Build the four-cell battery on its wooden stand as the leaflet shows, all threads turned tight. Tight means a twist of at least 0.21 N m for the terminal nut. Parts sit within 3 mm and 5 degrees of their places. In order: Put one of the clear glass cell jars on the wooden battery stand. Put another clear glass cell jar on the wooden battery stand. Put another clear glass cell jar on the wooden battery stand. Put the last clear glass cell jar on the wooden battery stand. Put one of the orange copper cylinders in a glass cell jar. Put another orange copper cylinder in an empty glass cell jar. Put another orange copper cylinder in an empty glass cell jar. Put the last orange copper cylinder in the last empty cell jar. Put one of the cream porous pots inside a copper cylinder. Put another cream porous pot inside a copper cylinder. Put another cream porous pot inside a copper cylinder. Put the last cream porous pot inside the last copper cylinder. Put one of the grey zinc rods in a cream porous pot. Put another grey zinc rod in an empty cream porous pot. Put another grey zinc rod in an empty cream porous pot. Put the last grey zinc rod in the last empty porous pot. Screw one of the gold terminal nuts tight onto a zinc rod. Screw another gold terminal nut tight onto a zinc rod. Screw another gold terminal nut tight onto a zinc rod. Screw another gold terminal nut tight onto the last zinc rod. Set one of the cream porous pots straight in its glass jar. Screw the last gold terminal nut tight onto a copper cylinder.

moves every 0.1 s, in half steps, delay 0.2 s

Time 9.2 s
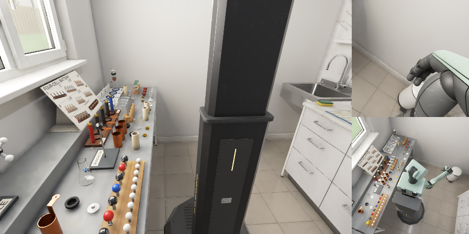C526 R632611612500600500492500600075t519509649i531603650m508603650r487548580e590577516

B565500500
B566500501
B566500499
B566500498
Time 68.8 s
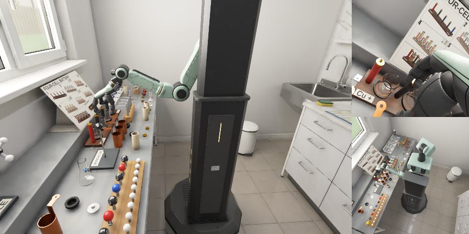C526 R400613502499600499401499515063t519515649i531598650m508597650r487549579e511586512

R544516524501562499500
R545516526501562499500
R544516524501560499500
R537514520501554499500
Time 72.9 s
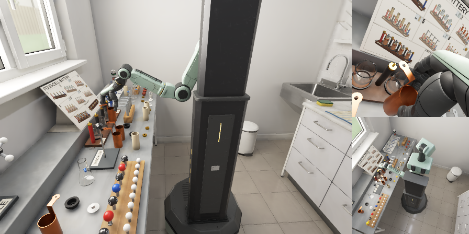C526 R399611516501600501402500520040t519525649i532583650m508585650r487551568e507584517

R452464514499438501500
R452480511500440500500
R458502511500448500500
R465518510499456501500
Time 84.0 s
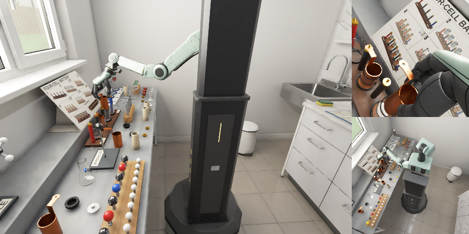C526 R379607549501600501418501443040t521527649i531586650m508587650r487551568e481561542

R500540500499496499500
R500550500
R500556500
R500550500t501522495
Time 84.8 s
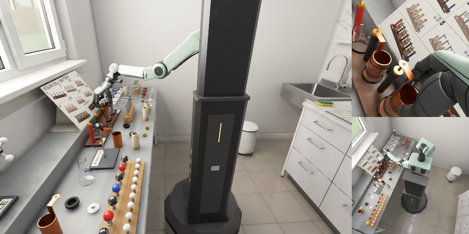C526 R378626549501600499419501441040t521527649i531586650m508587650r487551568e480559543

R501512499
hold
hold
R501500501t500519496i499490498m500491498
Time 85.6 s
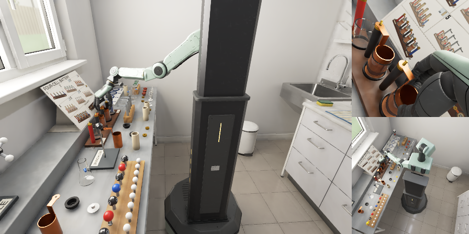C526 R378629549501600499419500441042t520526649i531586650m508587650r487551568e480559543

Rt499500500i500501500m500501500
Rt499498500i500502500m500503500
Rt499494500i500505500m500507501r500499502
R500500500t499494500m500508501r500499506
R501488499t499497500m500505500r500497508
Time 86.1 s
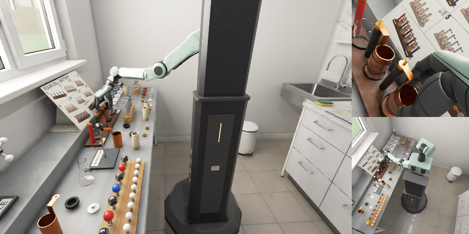C526 R378629549501600499419500441046t521523649i531589650m508589649r487551568e480559543

R503472497501502501500m500499500r500498508
R506450494500506500500r500499505
R510436490500510500500t500499500i500502500m501500500r500500503
R516436482500518500500t500496500i500505500m500504500r500500502
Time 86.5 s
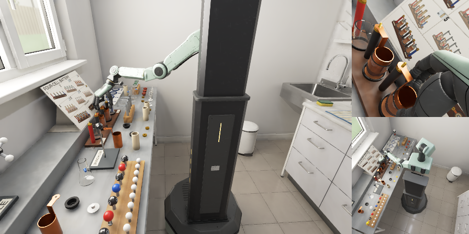C526 R379625548500600500419500442055t520519649i531593650m508594650r487548577e482562542

R523448475499526499500
R527456470499530499500t500497500
R534470463497540497500m500501500
R541484453497548497500
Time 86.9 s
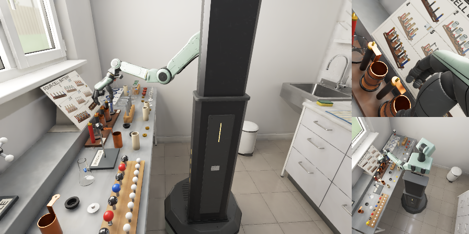C526 R382612544500600499410500455062t520516649i531597650m508597650r487548580e489571536

R547496448496554499500
R550506445493558499500
R551514444493560499500
R551518444493560499500
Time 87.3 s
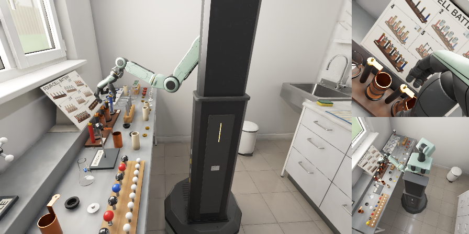C526 R392609534500600496400500492064t520515649i531598650m508597650r487548580e503582526

R551520444494560500500
R551522444494558503500
R548522444494556503500
R548520444496558501500
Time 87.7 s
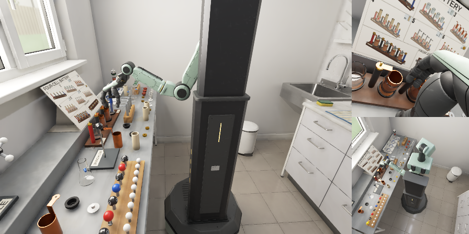C526 R403612521496600491407500538064t520515649i531598650m508598650r487548580e516588517

R545520446497554500500
R541518453497548500500
R533514462499538499500
R521510473501524499500
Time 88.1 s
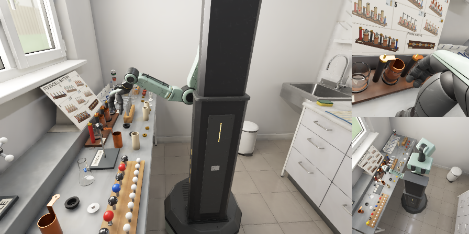C526 R413617509490599491431500572064t520515649i531598650m508598650r487548580e523590511

R510506487501512499500
R504504496499504499500
hold
hold
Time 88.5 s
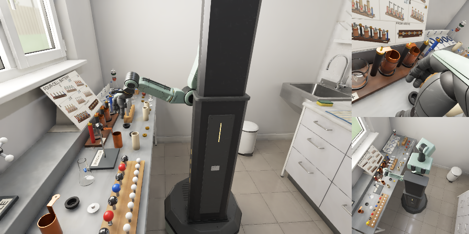C526 R417618505488599493444499583064t520515649i531598650m508598650r487548580e523590508

hold
B496500500
B486500499
B473500498
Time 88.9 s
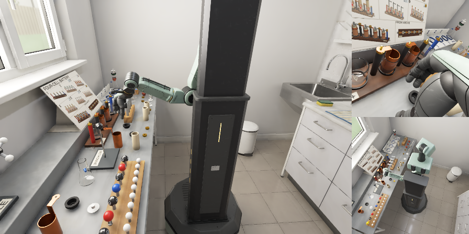C526 R417618504488599492444500583064t520515649i531598650m508598650r487548580e523590508

B461500498
B453500497
B452500497
B456500497
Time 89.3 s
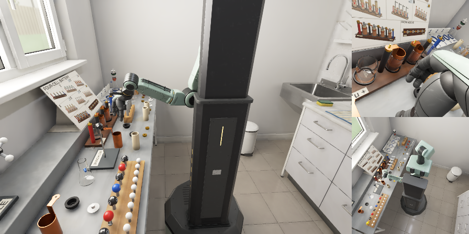C526 R418618492489599492444500583064t520515649i531598650m508598650r487548580e524590492

B465500497
B477500498
hold
hold
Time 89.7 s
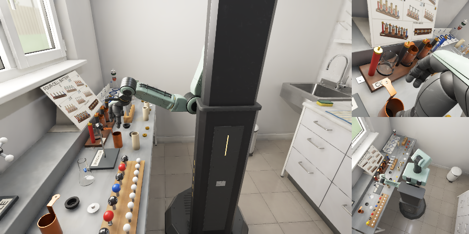C526 R420618475488599493445500583064t520515649i531598650m508598650r487548580e525590477

hold
hold
hold
hold
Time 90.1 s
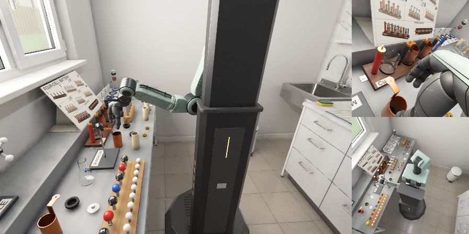C526 R420619475488599492445500583064t520515649i531598650m508598650r487548580e525590477

R501498496
R500498494
hold
hold
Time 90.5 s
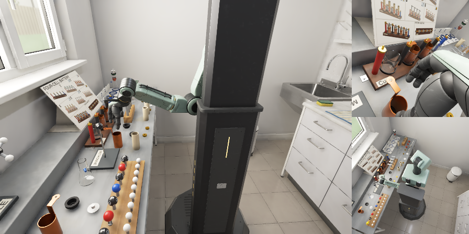C526 R420618474488599493445500583064t520515649i531598650m508598650r487548580e525590477

hold
R500508500500502500500
R500520503
R500538503500502500500
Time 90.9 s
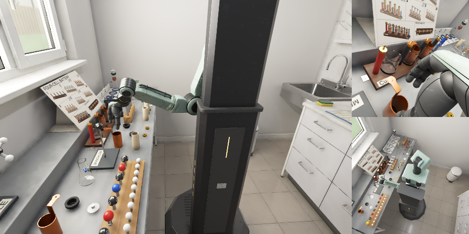C526 R420618473488599493445500583064t520515649i531598650m508598650r487548580e525590476

R500552503
R500552500
R500546500t500502500i500498500m500498500
R500536500t500505500i500495500m500495500
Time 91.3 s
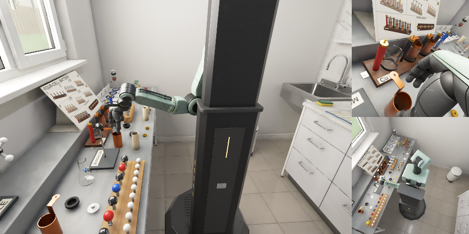C526 R420628474489599493446500584064t520515649i531598650m508598650r487548580e527591477

R501524501m500495500
Rt500504500i500495500m500495500
R500502500t500504500i500495500m500495500
Rt500504500i500495500m500495500
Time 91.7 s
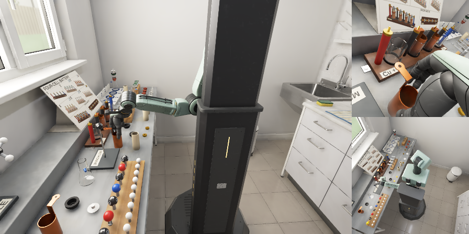C526 R420635474489599493446500584055t520519649i531593650m508593650r487548580e528591477

Rt500504500i500495500m500499500
Rt500504500i500495500
R501500499t500505500i500495500m500501500
Rt500503499i499498499m500498499
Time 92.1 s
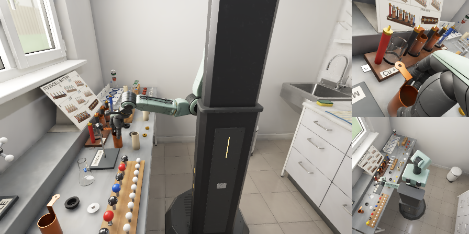C526 R419635474488599493446500584045t520524649i531587650m508589650r487548580e528591477

Rt501511497i499494498m500493498r500500498
Rt501520495i498490497m500490497r500500496
Rt502523495i499489498m500490497
Ri499489498r500500496
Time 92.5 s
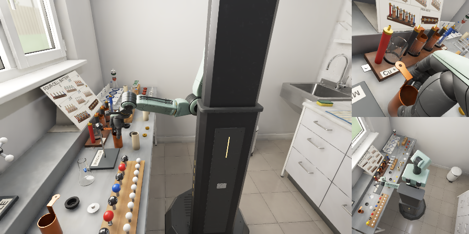C526 R420635474488599493446500584041t520526648i531585649m508587649r487548577e528591477

Rm500490498r500500497
R500498503r500500497
Rr500501497
hold
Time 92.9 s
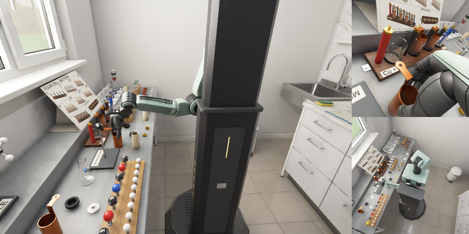C526 R420635474488599493446500584040t520527648i531585650m508587650r487548573e528591477

Rm500490497r500501497
hold
Rr500501498
R499492501500498500500
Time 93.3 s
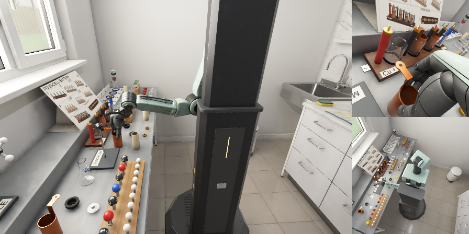C526 R420635474488599493446500584040t520527648i531585650m508587650r487550569e528591477

R497482503500496500500r500502498
R489466506500488500500
R477450511500474500500
R466440517500458500500
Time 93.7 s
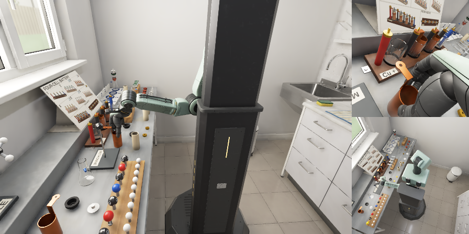C526 R418631474489599492442500582040t520527648i531585650m508587650r487552567e528591478

R456442521500446500500
R449444525500440500500
R449446525499440501500
R448444524499440501500
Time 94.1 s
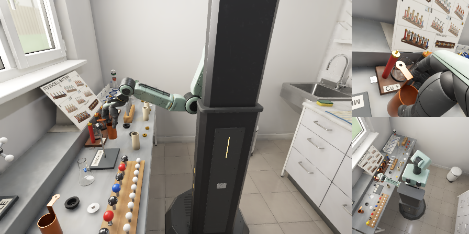C526 R409619479494599489416501554040t520527648i531585650m508587650r487552567e522590481

R449446525500438500500
R449448525499438501500
R450450524499440501500
R450460524500440500500
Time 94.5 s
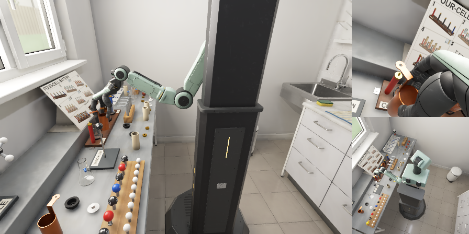C526 R398607484499599487400500509040t520527648i531585650m508587650r487552567e508584488

R449474522499438501500
R453494521499444501500
R459512518499452501500
R469522514500462500500
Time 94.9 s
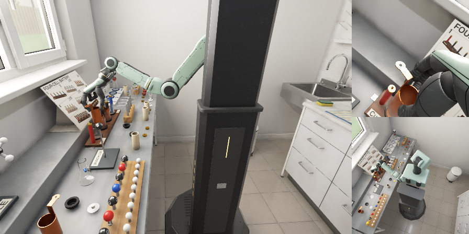C526 R387602489505599488406500465040t520527648i531585650m508587650r487552567e492572497

R479522510500474500500
R490516504500486500500
R499506501
hold
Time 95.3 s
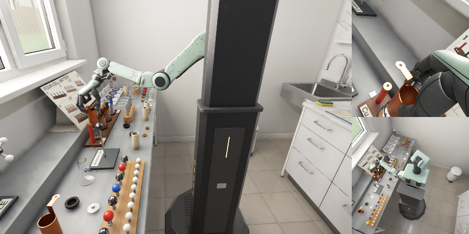C526 R382606491508599489416501445040t520527648i531585650m508587650r487552567e483564501

hold
hold
R500506500500498503500
R500514500500494503500
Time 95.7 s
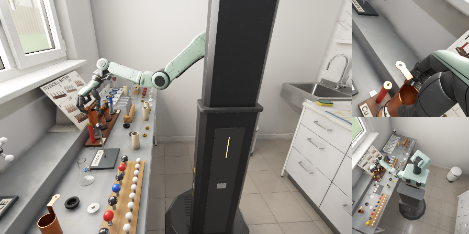C526 R382607491508599489416500445040t520527648i531585650m508587650r487552567e483564501

R500524500499494501500
R499534499499494501500
R500550500
R500556500
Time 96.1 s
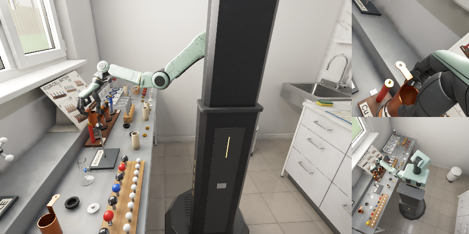C526 R382612491507599489419499442040t520527648i531585650m508587650r487552567e483564501

R501552499
R501542499
R500532500
R500526500
